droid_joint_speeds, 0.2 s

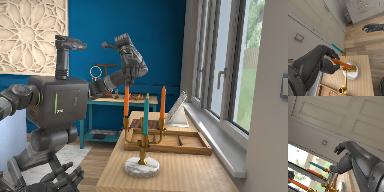R joints 64 59 -86 75 -129 -56 -51, 583 -279 168, 11 90 42, 99 -15 5, 50, tips 15 14 125, 24 79 125, 6 79 125, -10 40 66, -21 39 59. L joints 133 33 -82 96 97 -85 43, 480 71 417, 0 0 -100, -91 41 0, 9, tips 14 -35 124, 24 -60 125, 6 -57 125, -10 -43 56, -22 -42 51. Torso joints 194. Base. Camera 1130 -647 499, -60 79 -14, 79 61 5

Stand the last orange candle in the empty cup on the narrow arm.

[0.00, 0.00, 0.00, 0.00, 0.00, 0.00, 0.00, 0.48, 0.000, 0.000, 0.000, 0.000, 0.000, 0.000, 0.000, 0.000, 0.000, 0.000, 0.000, 0.000, 0.000, 0.000, 0.000, 0.00, 0.00, 0.00, 0.00, 0.00, 0.00, 0.00, 1.00, 0.000, 0.000, 0.000, -0.002, 0.010, -0.002, 0.005, -0.004, 0.004, 0.000, 0.000, 0.000, 0.000, 0.000, 0.000, 0.000, 0.000, 0.000, 0.00]
